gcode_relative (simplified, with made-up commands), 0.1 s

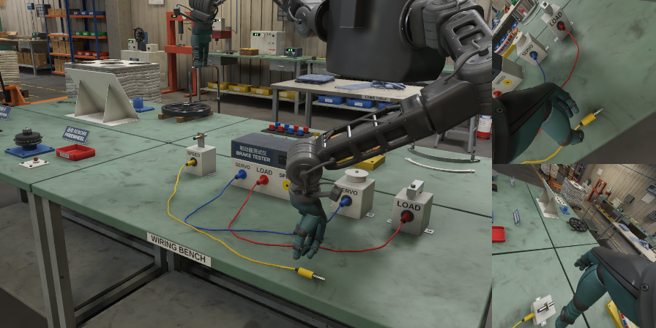R 363 -460 391, 8 3 -100, -42 -91 -6, 96, tips 15 -12 123, 21 106 124, 4 106 125, -13 107 122. L 435 265 54, 35 3 -94, 85 41 33, 34, tips 15 -22 124, 24 -71 125, 7 -71 125, -10 -40 66. Base. Camera 966 933 536, -47 -82 -32, -87 49 1

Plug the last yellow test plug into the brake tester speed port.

T2 G91 G1 X0.1 Y-0.2 Z-1.7 A0.0 B1.5 C0.0 S32.1
T2 M100 (thumb) 0.0 -1.9 0.0
T2 M100 (index) 0.0 3.3 -0.3
T2 M100 (middle) 0.6 3.1 -0.2
